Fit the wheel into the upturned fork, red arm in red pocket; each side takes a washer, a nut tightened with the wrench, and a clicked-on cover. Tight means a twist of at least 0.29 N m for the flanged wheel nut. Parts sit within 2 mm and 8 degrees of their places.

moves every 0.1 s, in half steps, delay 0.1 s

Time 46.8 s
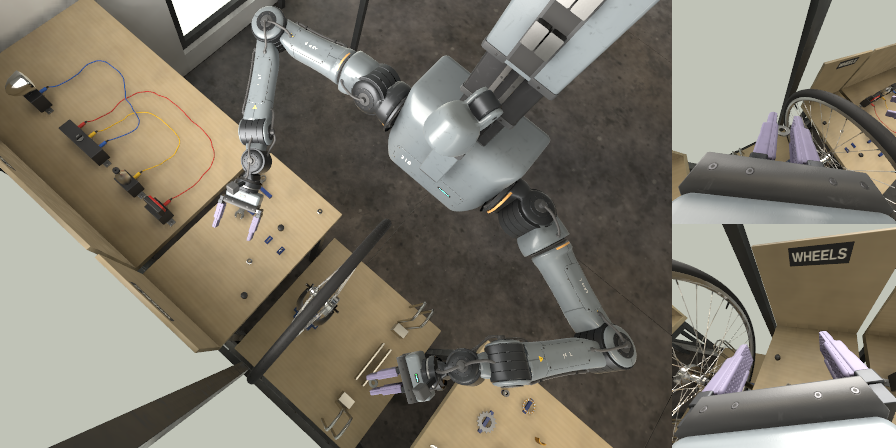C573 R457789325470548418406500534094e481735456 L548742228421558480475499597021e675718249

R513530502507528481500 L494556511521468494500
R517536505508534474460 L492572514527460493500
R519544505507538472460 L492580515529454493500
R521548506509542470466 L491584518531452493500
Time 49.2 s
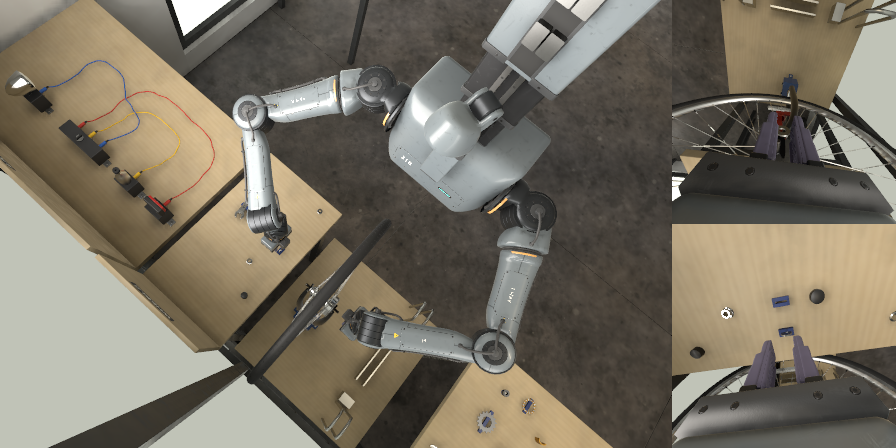C573 R488846331501600498564501576027e471753399 L548838267492599507434500425021e620742247

R500522500 L486506511500500500500
R500514500 L491502506
R500506500 L494500503
hold
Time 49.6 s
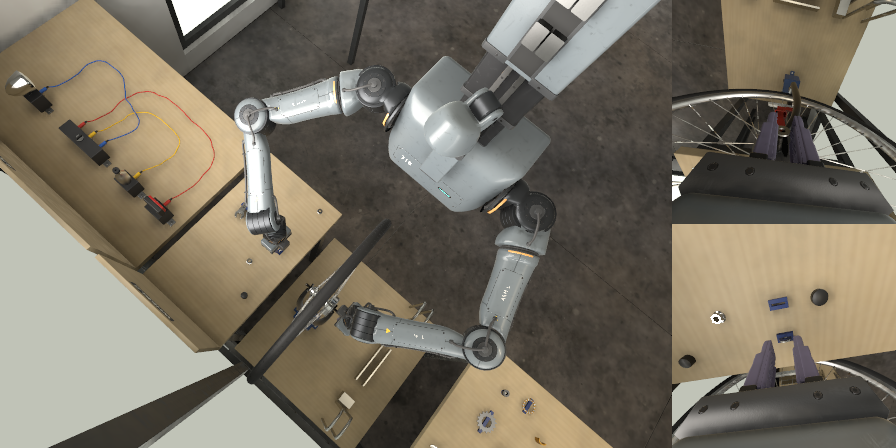C573 R488851331503600498565500576027e472755399 L545840270492599507435500424021e617744249

hold
R500500500
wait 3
R500502500
R500506500
R500510500
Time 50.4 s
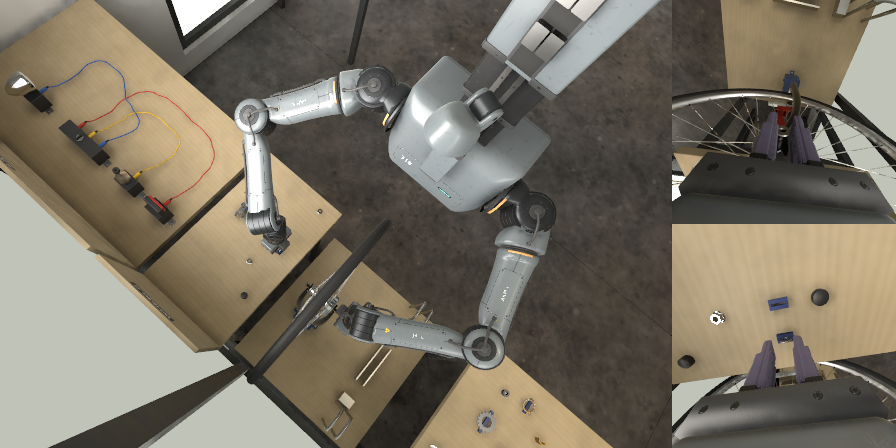C573 R488851331503600498565500576027e472756399 L545840270492599507434500424021e616744249

R500512500
R500512500
R500512500
R500510500
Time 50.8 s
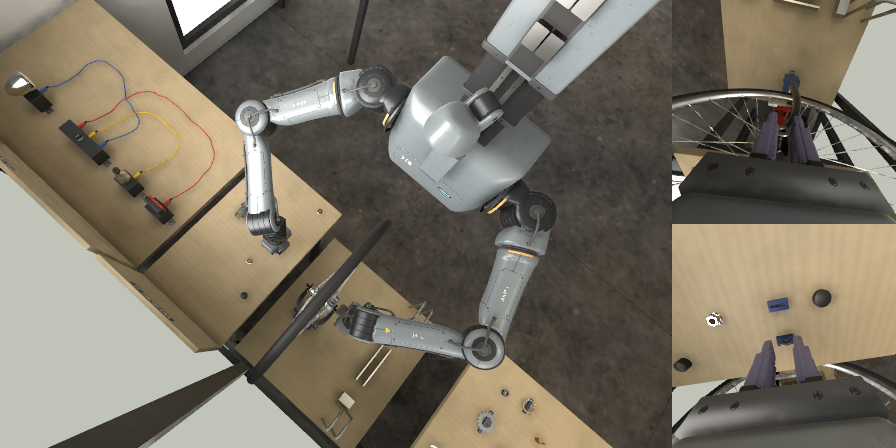C573 R488854331503600498565500576027e472757399 L545840270492599507434500424021e616744249

R500510500
R500510500
R500512500
R502512500
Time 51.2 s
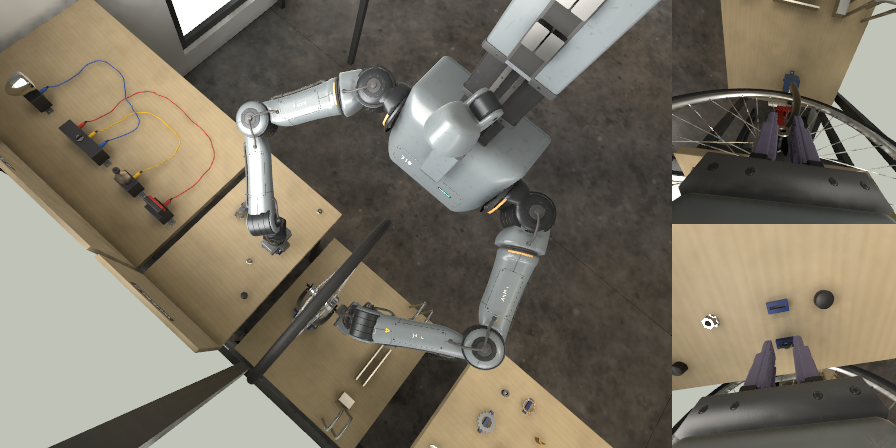C573 R488856331503600498565500576027e473758398 L545840270492599507434500424021e616744249

R502510500
R500510500
R500512500
R500512500
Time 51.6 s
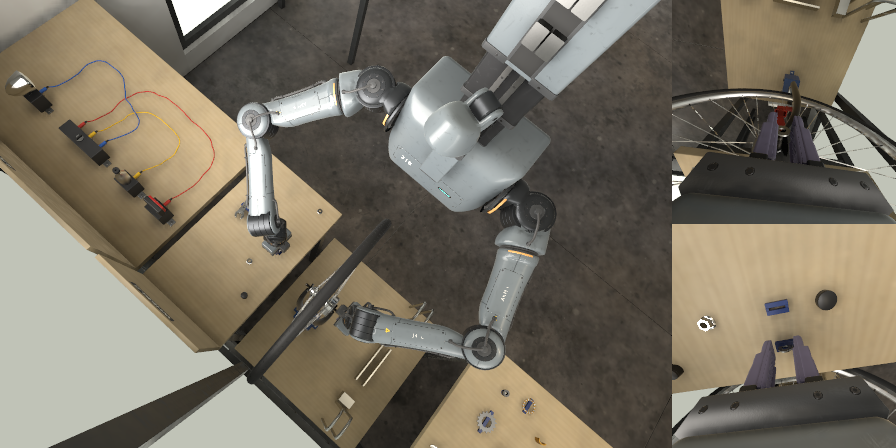C573 R488859331503600498565500576027e473759398 L545840270492599507434500424021e616744249

R500512500
R500510500
R500510500
R498512500
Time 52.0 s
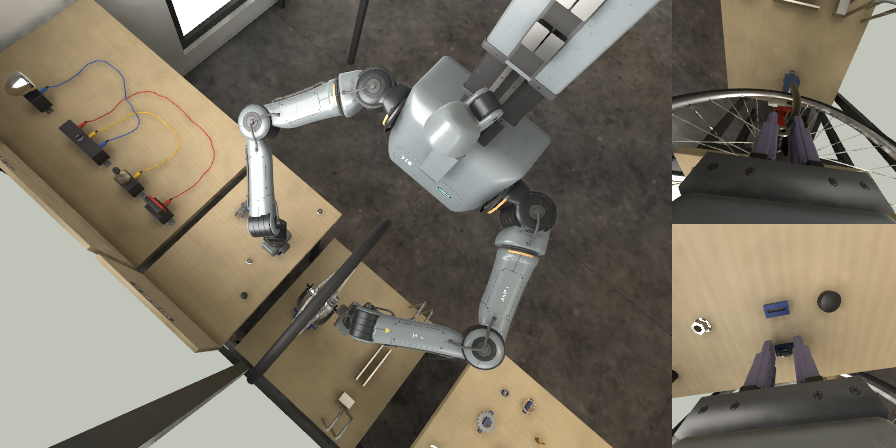C573 R489861331503600498565500576027e474760398 L545840270492599507434500424021e616744249

R498512502
R500500500
hold
hold
